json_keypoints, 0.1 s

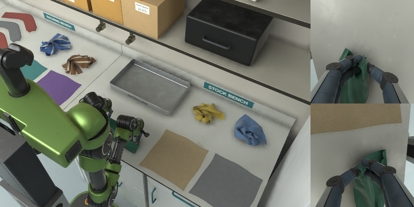R 414 -151 44, -2 0 -100, -100 7 2, 0, tips 0 -5 146, 12 5 147, -12 7 147. L 434 74 42, -3 1 -100, 100 -5 -3, 0, tips 0 6 146, 12 -8 147, -12 -7 147. Base. Camera -282 -729 1437, 53 35 -77, 54 -84 -1
{"right": {"points": [416.8, -151.0, 164.0, 424.0, -151.8, 43.8, 404.0, -150.4, 44.3], "thumb": [0.0, -5.5, 146.2], "index": [11.5, 4.7, 147.3], "middle": [-11.5, 7.1, 147.0]}, "left": {"points": [437.1, 73.3, 162.0, 443.8, 73.5, 41.8, 423.9, 74.6, 42.3], "thumb": [0.0, 5.5, 146.2], "index": [11.5, -8.1, 147.4], "middle": [-11.5, -7.3, 146.8]}, "base": [0.0, 0.0, 0.000]}

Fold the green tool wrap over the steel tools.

{"right": {"points": [420.9, -150.7, 172.4, 428.2, -151.6, 52.2, 408.0, -150.1, 52.7], "thumb": [0.0, 23.6, 128.1], "index": [11.5, -17.6, 134.2], "middle": [-11.5, -14.9, 135.1]}, "left": {"points": [439.1, 73.7, 171.5, 445.7, 73.8, 51.2, 425.8, 74.8, 51.8], "thumb": [0.0, -23.1, 127.9], "index": [11.5, 14.8, 134.9], "middle": [-11.5, 14.0, 135.9]}, "base": [0.2, 0.1, 0.000]}
